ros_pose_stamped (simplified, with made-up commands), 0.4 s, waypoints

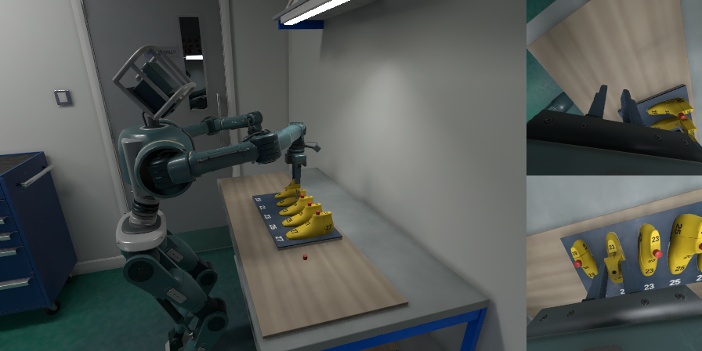R 551 -85 132, 0 0 -100, -10 -100 0, 25. L 461 183 146, 0 0 -100, 70 -71 0, 26. Base. Camera 69 -1115 579, 29 89 -35, 95 -32 -4
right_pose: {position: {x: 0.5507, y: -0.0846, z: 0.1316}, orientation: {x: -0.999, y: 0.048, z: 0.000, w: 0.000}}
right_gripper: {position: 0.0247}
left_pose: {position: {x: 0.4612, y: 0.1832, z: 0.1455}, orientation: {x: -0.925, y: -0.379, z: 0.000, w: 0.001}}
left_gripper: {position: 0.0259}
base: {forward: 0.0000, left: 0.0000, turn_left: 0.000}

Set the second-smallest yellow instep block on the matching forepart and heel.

right_pose: {position: {x: 0.5520, y: -0.0858, z: 0.1199}, orientation: {x: -0.999, y: 0.053, z: 0.003, w: 0.002}}
right_gripper: {position: 0.0133}
left_pose: {position: {x: 0.4612, y: 0.1832, z: 0.1455}, orientation: {x: -0.925, y: -0.379, z: 0.001, w: -0.001}}
base: {forward: 0.0000, left: 0.0005, turn_left: -0.001}
